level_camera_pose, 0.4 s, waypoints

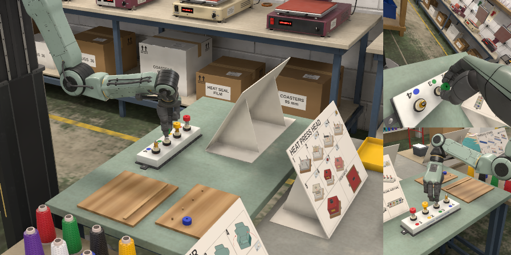R -107 888 1828, 0 100 0, 3 0 100, 20, tips 19 37 148, 31 75 150, 8 76 150, -14 49 77. Base. Camera 988, -1 43 90, 100 2 0
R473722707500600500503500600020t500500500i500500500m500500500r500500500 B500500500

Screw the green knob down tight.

R473722707500600500548500587004t501511497i499493497m499493497r500500496
